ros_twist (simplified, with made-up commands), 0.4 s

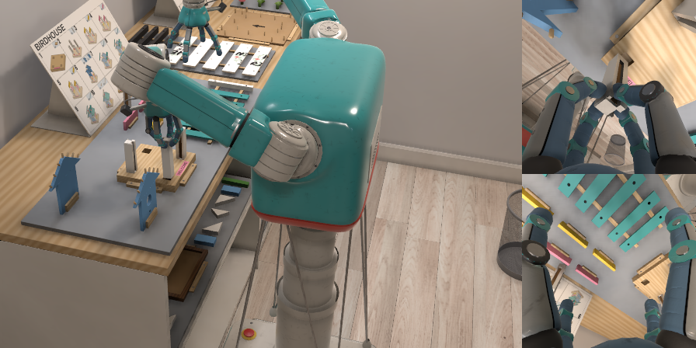R 428 -310 245, 0 1 -100, 0 100 1, 126, tips 0 -73 123, 72 0 123, 0 72 123, -72 0 123. L 387 24 141, -18 16 -97, 98 1 -18, 11, tips 0 11 121, 12 0 121, 0 -13 121, -12 0 121. Base. Camera -193 1414 1083, 19 -80 -57, -97 -26 4

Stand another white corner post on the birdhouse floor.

right_twist: {linear: {x: 0.000, y: 0.000, z: 0.000}, angular: {x: 0.00, y: 0.00, z: 0.00}}
right_gripper: {position: 0.126}
right_thumb: {thumb_x: 0.000, thumb_y: 0.000, thumb_z: 0.000}
right_index: {index_x: 0.000, index_y: 0.000, index_z: 0.000}
right_middle: {middle_x: 0.000, middle_y: 0.000, middle_z: 0.000}
right_ring: {ring_x: 0.000, ring_y: 0.000, ring_z: 0.000}
left_twist: {linear: {x: -0.004, y: 0.000, z: 0.000}, angular: {x: -0.19, y: -0.14, z: -0.02}}
left_gripper: {position: 0.000}
left_thumb: {thumb_x: 0.000, thumb_y: 0.000, thumb_z: 0.000}
left_index: {index_x: 0.002, index_y: 0.000, index_z: 0.003}
left_middle: {middle_x: 0.000, middle_y: 0.000, middle_z: 0.000}
left_ring: {ring_x: 0.000, ring_y: 0.000, ring_z: 0.002}
cmd_vel: {linear: {x: 0.000, y: 0.000}, angular: {z: 0.000}}
